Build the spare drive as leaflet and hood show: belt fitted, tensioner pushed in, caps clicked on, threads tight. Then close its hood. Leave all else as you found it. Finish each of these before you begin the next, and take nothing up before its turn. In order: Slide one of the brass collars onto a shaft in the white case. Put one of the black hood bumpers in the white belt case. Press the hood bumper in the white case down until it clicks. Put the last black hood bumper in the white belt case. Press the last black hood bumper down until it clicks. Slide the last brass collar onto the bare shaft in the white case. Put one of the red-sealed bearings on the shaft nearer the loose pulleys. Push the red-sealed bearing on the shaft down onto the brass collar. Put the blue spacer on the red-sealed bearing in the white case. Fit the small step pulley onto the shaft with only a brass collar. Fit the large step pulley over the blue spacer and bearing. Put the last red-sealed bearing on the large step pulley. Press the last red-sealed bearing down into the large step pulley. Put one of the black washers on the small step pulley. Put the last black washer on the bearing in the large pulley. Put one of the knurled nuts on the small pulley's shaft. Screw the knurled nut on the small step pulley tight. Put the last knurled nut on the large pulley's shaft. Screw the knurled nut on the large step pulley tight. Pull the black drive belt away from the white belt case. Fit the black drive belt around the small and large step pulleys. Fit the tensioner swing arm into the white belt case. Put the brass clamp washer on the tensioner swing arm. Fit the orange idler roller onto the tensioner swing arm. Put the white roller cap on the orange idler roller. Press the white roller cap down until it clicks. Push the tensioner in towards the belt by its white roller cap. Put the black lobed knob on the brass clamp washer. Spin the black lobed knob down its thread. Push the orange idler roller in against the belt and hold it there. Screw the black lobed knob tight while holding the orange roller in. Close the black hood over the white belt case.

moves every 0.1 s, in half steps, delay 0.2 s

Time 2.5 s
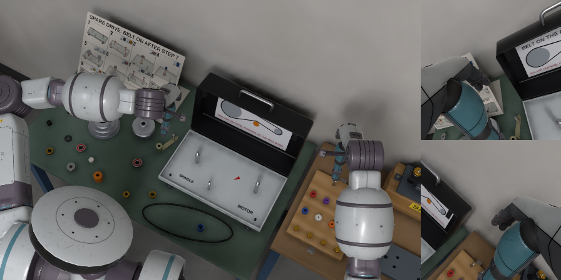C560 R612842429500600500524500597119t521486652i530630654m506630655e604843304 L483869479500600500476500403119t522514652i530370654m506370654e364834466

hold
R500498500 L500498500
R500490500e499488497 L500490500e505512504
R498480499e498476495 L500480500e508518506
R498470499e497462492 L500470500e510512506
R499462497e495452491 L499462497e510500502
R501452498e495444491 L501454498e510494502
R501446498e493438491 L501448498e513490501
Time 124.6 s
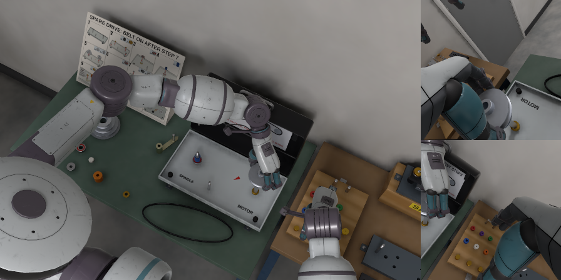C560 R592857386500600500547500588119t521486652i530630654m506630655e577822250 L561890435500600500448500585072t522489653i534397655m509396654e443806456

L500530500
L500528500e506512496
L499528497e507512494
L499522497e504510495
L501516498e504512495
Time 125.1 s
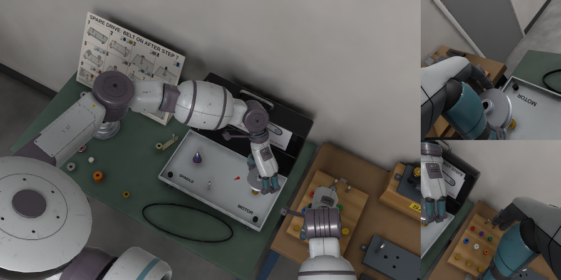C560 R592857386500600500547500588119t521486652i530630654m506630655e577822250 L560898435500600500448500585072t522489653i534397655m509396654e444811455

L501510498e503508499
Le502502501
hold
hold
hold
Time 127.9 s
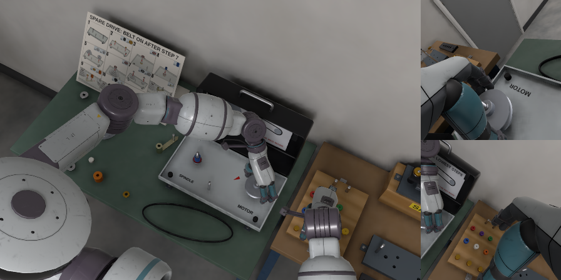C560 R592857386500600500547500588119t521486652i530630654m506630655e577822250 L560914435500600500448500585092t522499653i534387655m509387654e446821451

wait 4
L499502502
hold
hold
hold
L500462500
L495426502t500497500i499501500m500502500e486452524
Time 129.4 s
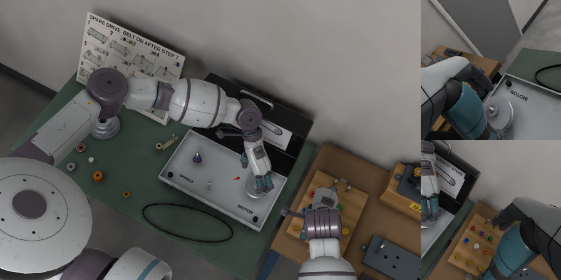C560 R592857386500600500547500588119t521486652i530630654m506630655e577823250 L553898438500600500448500586083t522493653i533390655m509390654e440811458

L396498559497504501500t500499500i500502500m500501500e405494536
L398498559t500503500e405494530
L396502559497504501500e409498525
L396506559e411500522
L397508561497502501500e413500518
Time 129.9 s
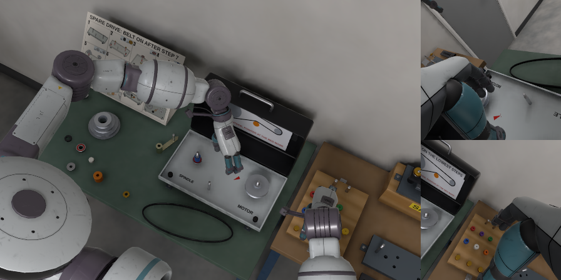C560 R592857386500600500547500588119t521486652i530630654m506630655e576823250 L528895453501600499451501587076t522489653i533393655m509393654e416807468

L399508562e416500515
L399510560e417500511
L398510557499502502500e421500508
L398510557e422500505
L398510557e422500500
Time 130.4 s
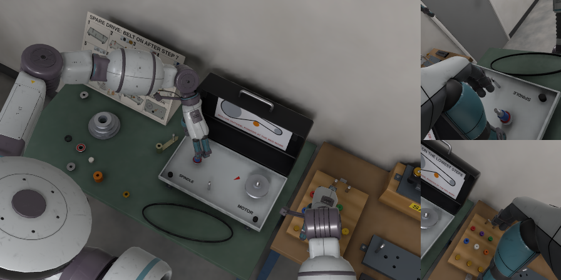C560 R592857386500600500547500588119t521486652i530630654m506630655e576823250 L502897468501600498452502588078t521491653i533393655m509393654e393807473

L396512557e424500496
L395512554499498502500e424498495
L396512552e425498493
L395510550501498503500e425498493
L395506550e427496489
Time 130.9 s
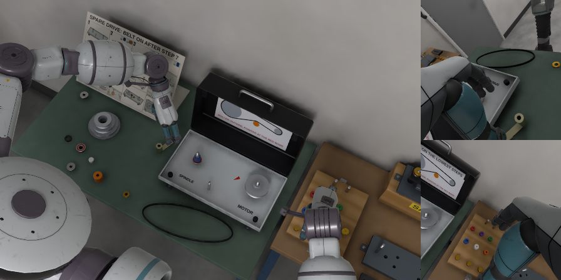C560 R592857386500600500547500588119t521486652i530630654m506630655e576823250 L478899481501600498452502588078t521491653i533393655m509393654e372807473

L393506549502498501500e427494487
L393506549e431494484
L392508546502496501500e433496483
L392506546e436496482
L392506546502496501500e439496481
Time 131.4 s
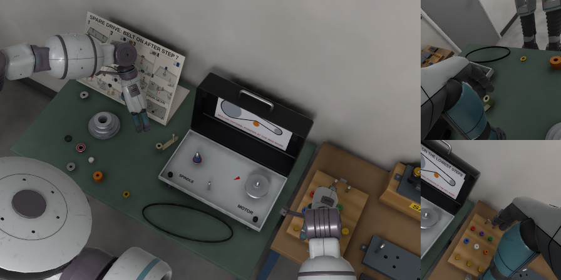C560 R592857386500600500547500588119t521486652i530630654m506630655e577823250 L449902495501600498451502587078t521491653i533393655m509393654e353806471

L394510543e445498482
L407510537501496503500e455498483
L424512531e469500487
L458510517
L484504506
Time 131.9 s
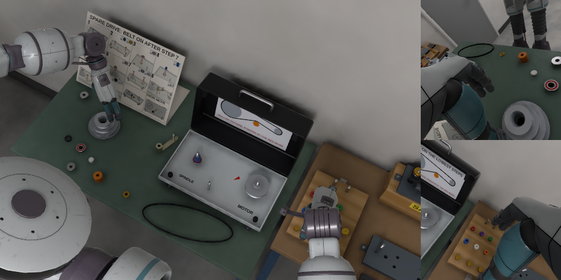C560 R592856386500600500547500588119t521486652i530630654m506630655e577823250 L423904506501600500448501585078t521491653i533393655m509393654e338805466

L502500501
hold
hold
L499520493
L495542487
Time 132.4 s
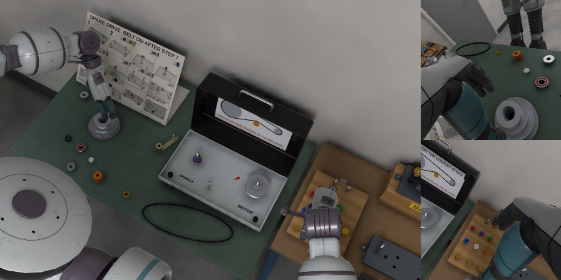C560 R592857386500600500547500588119t521486652i530630654m506630655e577822250 L420905508500600500448500585078t522491653i533393655m509393654e336806465

L492562482
L494560484e501522498
L496552488e504516500
L497538492
L499528497
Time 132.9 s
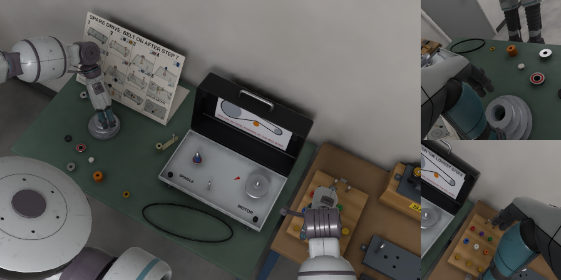C560 R592857386500600500547500588119t521486652i530630654m506630655e577822250 L418915505500600500448500585078t522491653i533393655m509393654e336810464

L498526499
L500518500
hold
hold
Lt500496500i500503500m500503500
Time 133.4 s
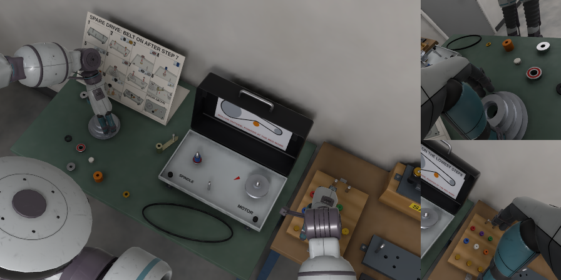C560 R592857386500600500547500588119t521486652i530630654m506630655e577823250 L418923504500600500448500585078t522491653i533393655m509393654e338814465

Lt500495500i500505500m500505500
Lt500495500m500505500
Lt500495500i500505500m500505500
Lt500496500i500505500m500505500
Lt500501500i500505500m500505500
Li500505500m501500500
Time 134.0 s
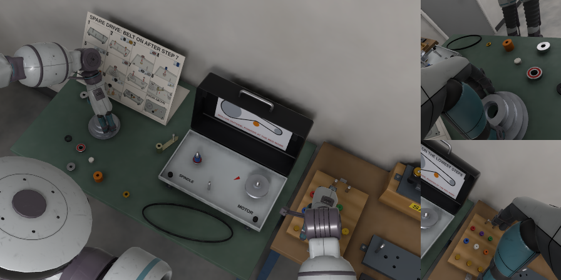C560 R592857386500600500547500588119t521486652i530630654m506630655e577823250 L418923504500600500448500585067t522486653i533398655m509398654e338814465

Li500505500
Li500505500
Lt500498500i500501500m499501500
Lt501481498i500509498m499509498
Lt502464494i499517497m499517496
Lt504453488i498524495m499523494
hold
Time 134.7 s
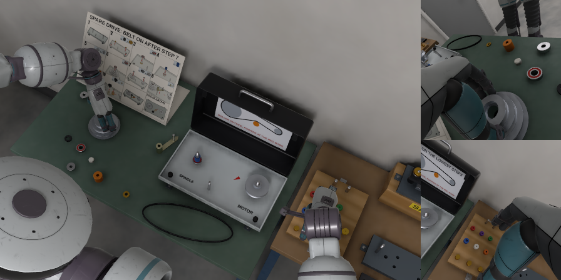C560 R592857386500600500547500588119t521486652i530630654m506630655e577823250 L418923504500600499448500585062t522484653i534405655m509400654e338814465

hold
hold
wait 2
L501486498
L505468498
L528444490503502499500
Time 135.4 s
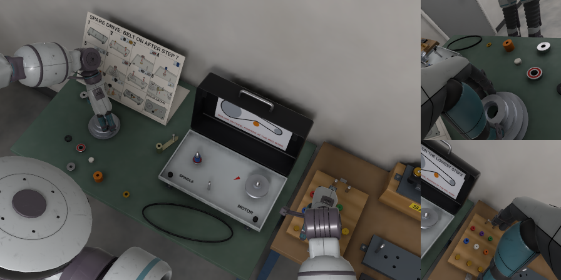C560 R592857386500600500547500588119t521486652i530630654m506630655e577823250 L418923504500600499448501585061t521483653i534405655m509400655e338814465

L554432479501504498500e508466508
L582434465500506500500e529470514
L599446459498506499500e544480518
L609456456498506499500e553490520
L607464456498506499500e558492522
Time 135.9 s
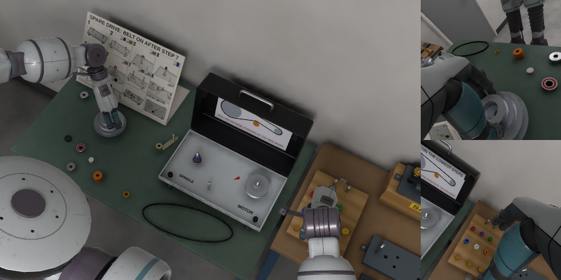C560 R592856386500600500547500588119t521486652i530630654m506630655e577822250 L427911500501600500450500586061t521483653i534404655m509399655e339808466

L607462456e561490521
L607462456e564490518
L607460456e565490516
L608460454e567488515
L608464454e570490514
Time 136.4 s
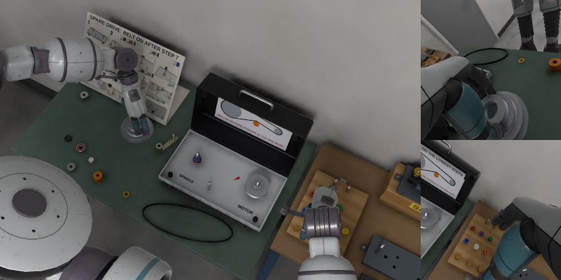C560 R592857387500600499547500588119t521486652i530630654m506630655e577822250 L455902489500600499453501588061t521483653i534404655m509399655e354806471

L608464454501498498500e573488513
L606468453501496498500e574490509
L608474449500496500500e578492506
L607480445500494500500e583496504
L607486447e582496501
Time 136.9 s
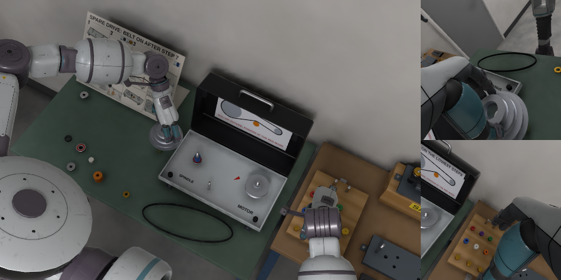C560 R592857387500600499547500588119t521486652i530630654m506630655e577822250 L482893477500600499452501588061t521483653i534404655m509399655e372803474

L592498451503494499500e572500498
L573506461e560504497
L540506477501496498500e534506497
L514500493e512502498
Le497498501
